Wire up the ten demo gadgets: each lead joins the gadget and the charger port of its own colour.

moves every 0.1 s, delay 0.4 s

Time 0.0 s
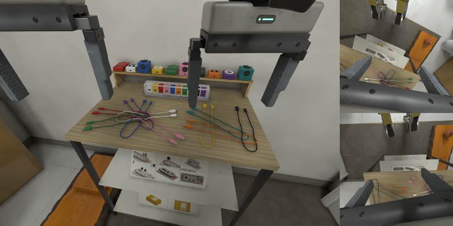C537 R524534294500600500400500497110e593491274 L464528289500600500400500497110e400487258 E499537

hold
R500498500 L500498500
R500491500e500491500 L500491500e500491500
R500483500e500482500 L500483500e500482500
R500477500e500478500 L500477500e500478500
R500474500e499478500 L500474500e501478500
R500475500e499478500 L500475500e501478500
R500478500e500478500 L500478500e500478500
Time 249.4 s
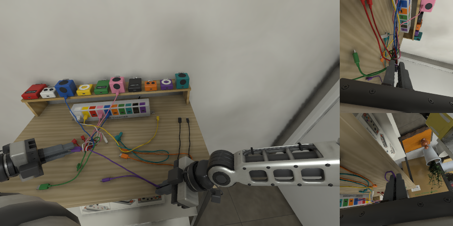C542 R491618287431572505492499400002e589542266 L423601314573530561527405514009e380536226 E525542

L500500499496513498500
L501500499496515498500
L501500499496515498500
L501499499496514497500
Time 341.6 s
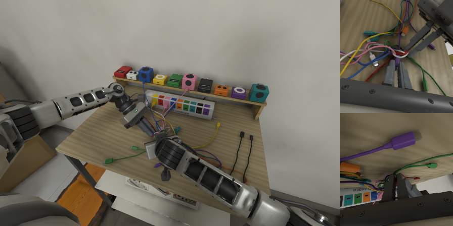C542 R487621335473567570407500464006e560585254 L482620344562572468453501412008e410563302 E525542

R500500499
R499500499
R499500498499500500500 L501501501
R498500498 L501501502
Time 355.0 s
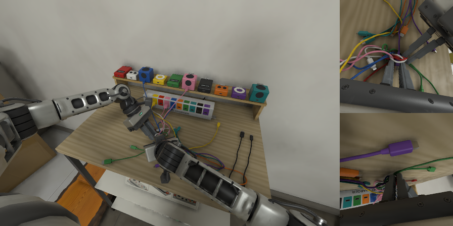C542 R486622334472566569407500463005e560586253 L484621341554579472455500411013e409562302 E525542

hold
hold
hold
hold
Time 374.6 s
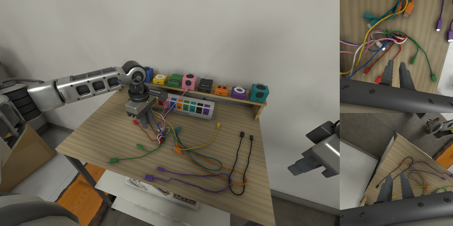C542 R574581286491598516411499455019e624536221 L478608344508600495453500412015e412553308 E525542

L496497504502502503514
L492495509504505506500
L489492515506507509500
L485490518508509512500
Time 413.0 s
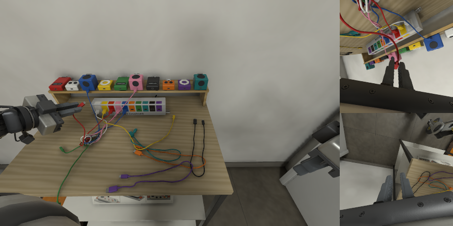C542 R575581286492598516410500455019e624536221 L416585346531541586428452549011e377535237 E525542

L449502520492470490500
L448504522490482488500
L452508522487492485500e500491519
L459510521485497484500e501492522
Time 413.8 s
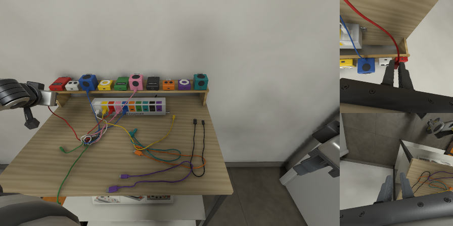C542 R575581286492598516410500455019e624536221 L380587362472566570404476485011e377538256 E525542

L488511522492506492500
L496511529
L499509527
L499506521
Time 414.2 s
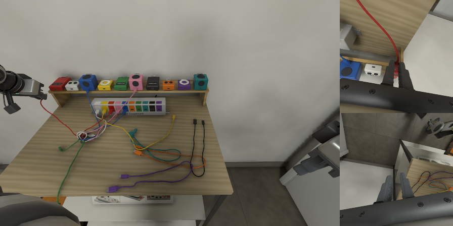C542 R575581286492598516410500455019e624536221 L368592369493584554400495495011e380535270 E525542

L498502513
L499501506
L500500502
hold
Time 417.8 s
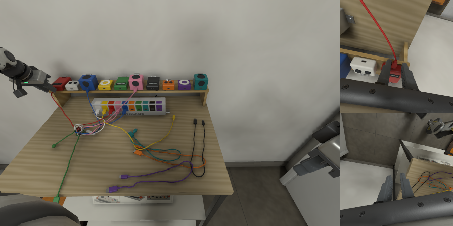C542 R575581286492598516410500455019e624536221 L365594385499587550400500499024e390533291 E525542

L532507460488473497500
L543514464489475496500e496505488
L547516466490477496500e499505495
L549517467491479495500
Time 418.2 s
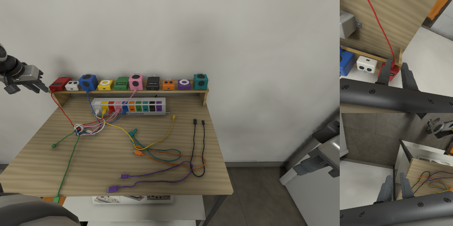C542 R575581286492598516410500455019e624536221 L368588371490592539404500474024e383534278 E525542

L549518468492481494500
L542522471494484495500
L534525477495489496500
L522525485497494497500
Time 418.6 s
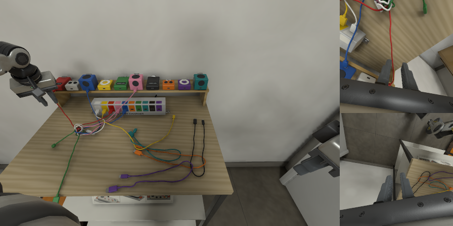C542 R575580286492598516410500455019e624536221 L388594356485596522418500442024e381536274 E525542

L511520494
L503512498
hold
hold
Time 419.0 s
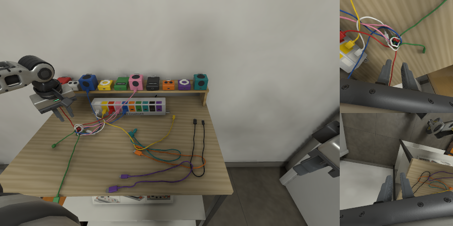C542 R575581286492598516410500455019e624536221 L402604347487598513430500429024e381535275 E525542

L501500500
L501500499499500500496
L503500496500498501500
L506499491502496503500
L510500485504492506500
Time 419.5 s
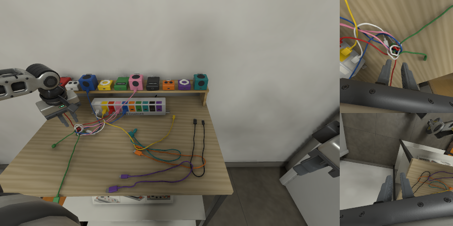C542 R575581286492598516410500455019e624536221 L403607346487598513430500429024e382535275 E525542

L513502480506488508500
L513506480507485511500
L513510481507483513500
L511515485508482513500
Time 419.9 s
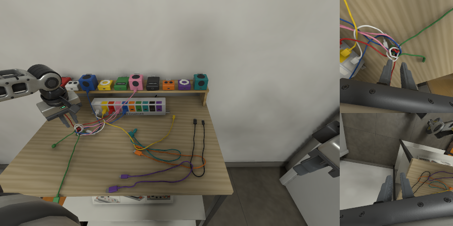C542 R575581286492598516410500455019e624536221 L405606344484598513433499426020e381535274 E525542

L508520488509483512500
L505522493506488508500
L502522499
L500519503
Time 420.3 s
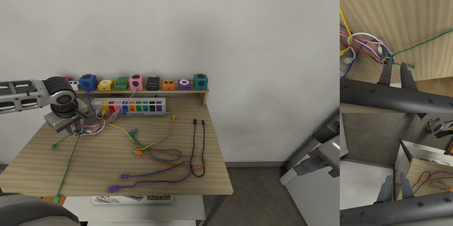C542 R575581286492598516410500455019e624536221 L411610335464592517452498412020e383534279 E525542

L499516506
L499510509
L499504511
L500501511
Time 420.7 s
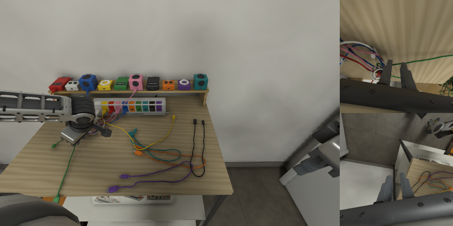C542 R575581286492598516410500455019e624536221 L412619333452586518465500406020e388535288 E525542

L500500511
L500500512
L499500513
L499500513
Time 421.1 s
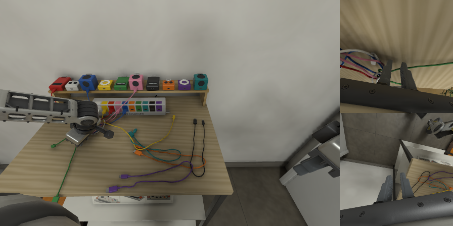C542 R575581286492598516410500455019e624536221 L412623337453586518465500406020e390535291 E525542

L500500512
L500500511
L500500511
L500500511
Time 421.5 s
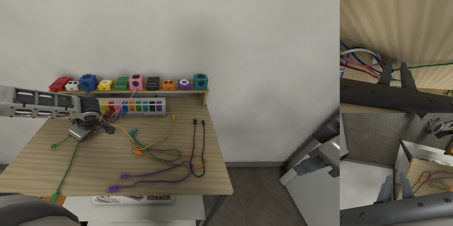C542 R575581286492598516410500455019e624536221 L411623342453586518465500406020e392535294 E525542

L500500509
L499500508
L499500506
L500500504
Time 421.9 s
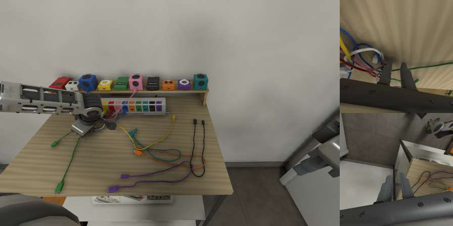C542 R575581286492598516410500455019e624536221 L412623347453586518465500406020e394536296 E525542

hold
hold
hold
hold
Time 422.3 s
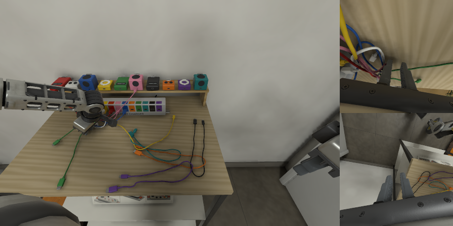C542 R575581286492598516410500455019e624536221 L411623350453586518465500406020e395536297 E525542

hold
hold
L501499494
L502499488
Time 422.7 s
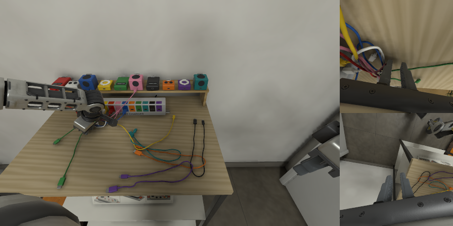C542 R575581286492598516410500455019e624536221 L411623350453586518465500406020e395536297 E525542

L502499482
L502498478
L503496476
L503493478499502499500
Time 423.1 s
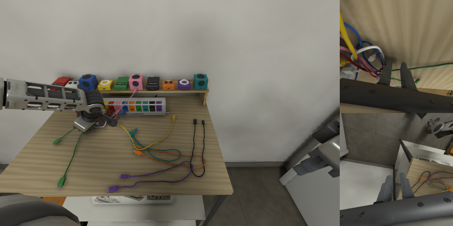C542 R575581286492598516410500455019e624536221 L412623348453586518465500406020e394536296 E525542

L503489482496509494500
L501484488493516489500
L498481495492518488500
L497480503493517489500
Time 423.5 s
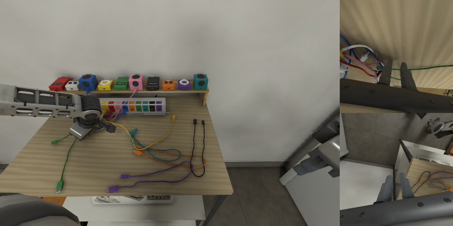C542 R575581286492598516410500455019e624536221 L413621339453586518464500407020e390535291 E525542

L495482509494515491500
L492484512495512493500
L491487513496508494500
L492490513497505496500
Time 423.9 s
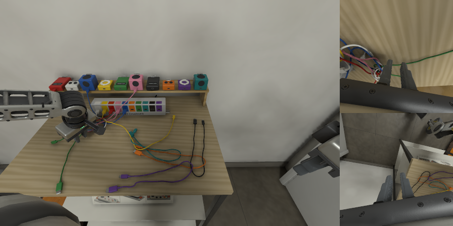C542 R575581286492598516410500455019e624536221 L413614335470594518444498417020e382534277 E525542

L494493510498503498500
L496496507499502499500
L498498503500501500500
hold
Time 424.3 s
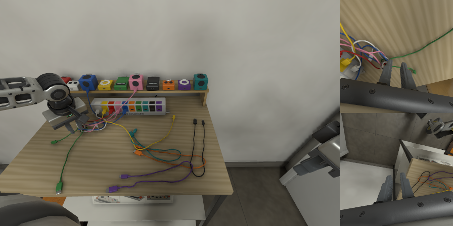C542 R575581286492598516410500455019e624536221 L409607340483597515432500427020e381534274 E525542

L500500500
hold
L500500501
L500500506500501500500
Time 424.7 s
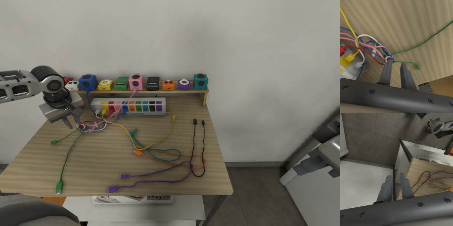C542 R575581286492598516410500455019e624536221 L408606343485598514430500428020e381534274 E525542

L500500512501502501500
L499501518502503501500
L499501523503504502500
L499502525503505502500
L500503525504507503500
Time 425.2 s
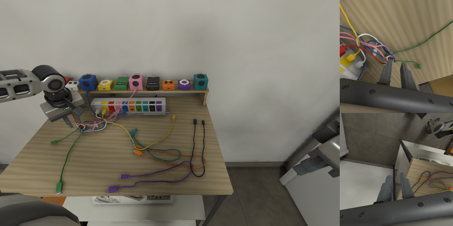C542 R575581286492598516410500455019e624536221 L408606345484598515429500429020e382534276 E525542

L499505524505509504500
L499508524506512505500
L500512522508514506500
L500516517509515506500
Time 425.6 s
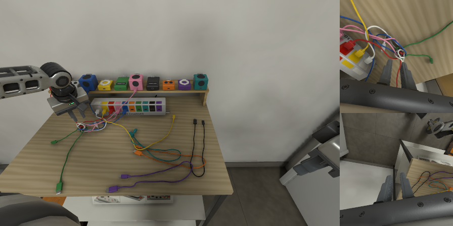C542 R575581286492598516410500455019e624536221 L408607356483596521424500435020e385533283 E525542

L500517510506510504500
L500518503503504502500
L501516501501501500500
L501514499
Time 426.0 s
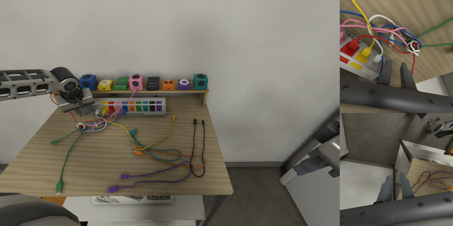C542 R575581286492598516410500455019e624536221 L407612365481592535413500452020e387534287 E525542

L503511496500500500500
L507509494
L510506494
L510504494
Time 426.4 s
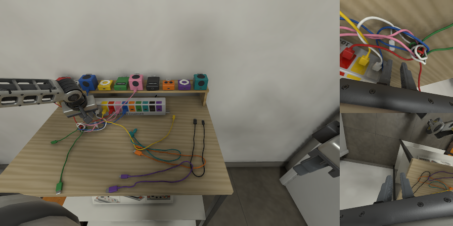C542 R575581286492598516410500455019e624536221 L408619366481591537411500455020e388535289 E525542

L510503495
L509502496
L508501497
L507501497
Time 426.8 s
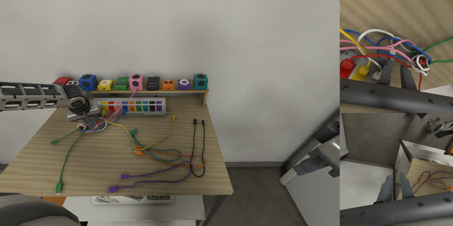C542 R575581286492598516410500455019e624536221 L411622363480591538411500455020e389535290 E525542

hold
hold
hold
L503501498496498498500
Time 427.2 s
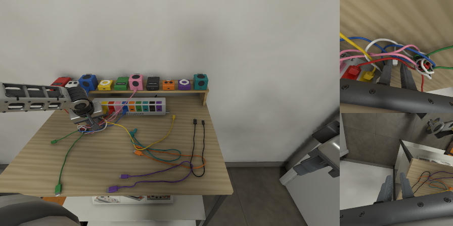C542 R575581286492598516410500455019e624536221 L415622362481591538411500455020e390536290 E525542

L506502496492496496500
L505504497494497496500
L502506499e502497505
L500507498499500500500
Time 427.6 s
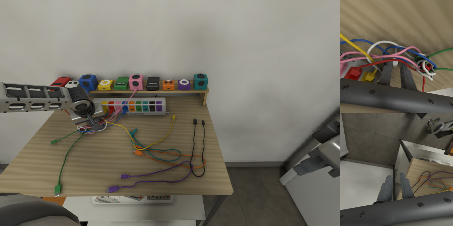C542 R575581286492598516410500455019e624536221 L415623361481592535411499454020e390536291 E525542

L500508499
hold
hold
hold
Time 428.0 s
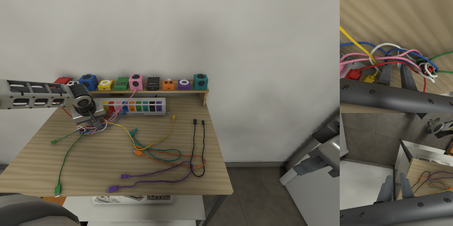C542 R575581286492598516410500455019e624536221 L417624361483594530412500452020e391535293 E525542

hold
L499500502
L498500504
L498500504
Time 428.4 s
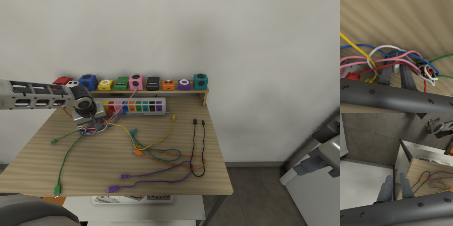C542 R575581286492598516410500455019e624536221 L416625360483594530412500452020e392535293 E525542

L498500503
L499500502
hold
hold
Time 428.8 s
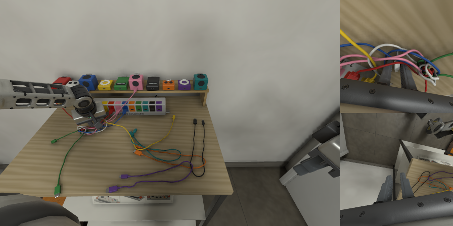C542 R575581286492598516410500455019e624536221 L416625361483594530412499452020e392535294 E525542

L500499501504497495500
L499498501508494490500
L498498500509493488500
L499499501507493490500
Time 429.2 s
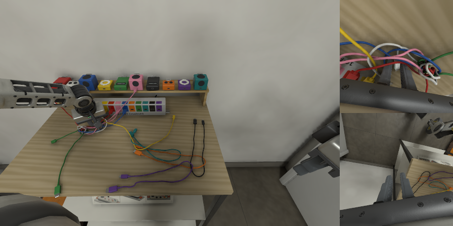C542 R575581286492598516410500455019e624536221 L415625362483594530412499452020e392535294 E525542

L500500501504496494500
hold
hold
L499502500500500500480
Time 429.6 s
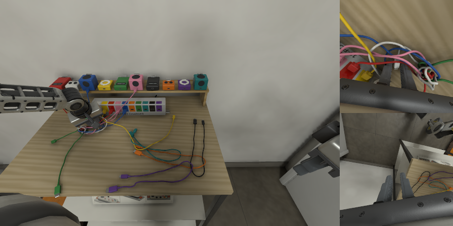C542 R575581286492598516410500455019e624536221 L415624362494592539419518445020e388535288 E525542

hold
hold
hold
hold
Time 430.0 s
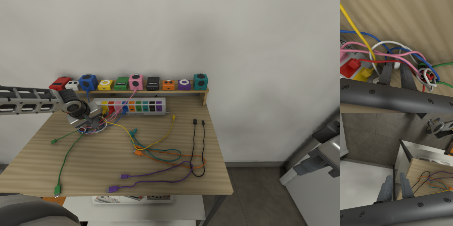C542 R575581286492598516410500455019e624536221 L415624362495591540419520444013e388535287 E525542

hold
L495501501499498501500
L491500502498496502500
L486499503497494503500
L483498504496493504500
L481498504496492505500
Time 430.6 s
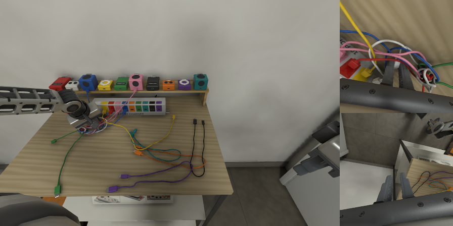C542 R575581286492598516410500455019e624536221 L415625362495591540420520444012e388535288 E525542

L481498504496491505500
L481499504495491505500
L481499503495491505500
L483500502497493505500
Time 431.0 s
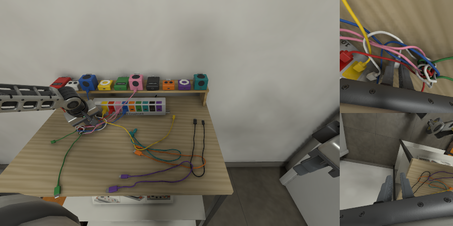C542 R575581286492598516410500455019e624536221 L408624363487593535424513436012e389535289 E525542

L486500501498494504500
L490500501498496502500
L493500501
hold
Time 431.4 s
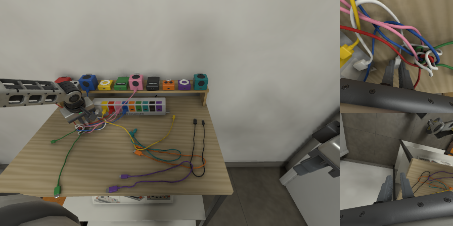C542 R575581286492598516410500455019e624536221 L400624365476593526433504426012e391536293 E525542

hold
hold
L500501500502502503510
L500502500504503506505
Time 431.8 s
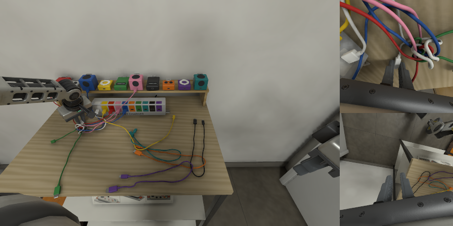C542 R575581286492598516410500455019e624536221 L396624365472593523436500423012e392536294 E525542

L499503500504502504500
hold
L500502500500500500500
hold
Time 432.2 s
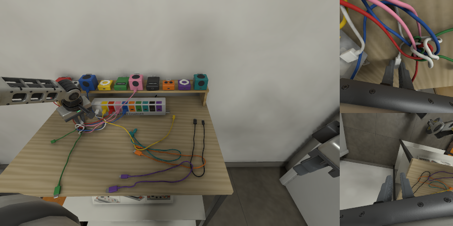C542 R575581286492598516410500455019e624536221 L396624365470592525435500424023e392536293 E525542

hold
hold
L502500499501499499504
L504500498503497497500
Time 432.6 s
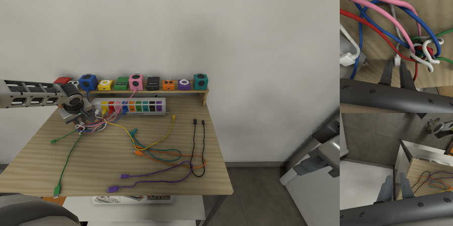C542 R575581286492598516410500455019e624536221 L396625365468591528434500425017e392536293 E525542

L505500497504494494500
L505500496505493493500
L505500496505493493500
L506500496504494494500
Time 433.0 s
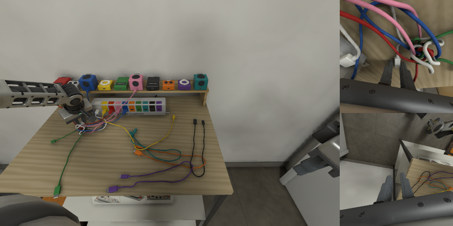C542 R575581286492598516410500455019e624536221 L397625365469591528435501424021e391536293 E525542

L505500497503495495500
L504501498502497497500
hold
L502501499
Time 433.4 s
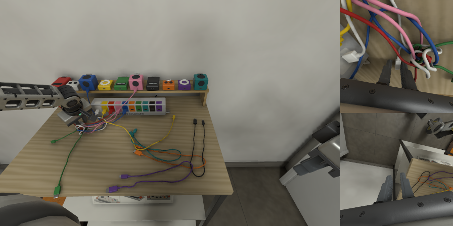C542 R575581286492598516410500455019e624536221 L399625364474591532444513418021e389536290 E525542

hold
hold
hold
L500501499505498496479
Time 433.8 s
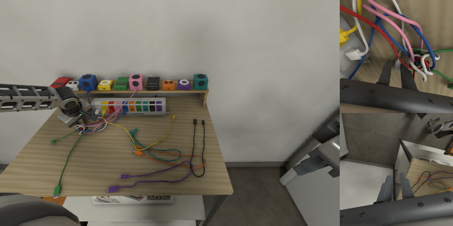C542 R575581286492598516410500455019e624536221 L400624363476591534447517417021e388536289 E525542

L500500499509497494500
L499500500507498495500
L499501500502499498500
hold
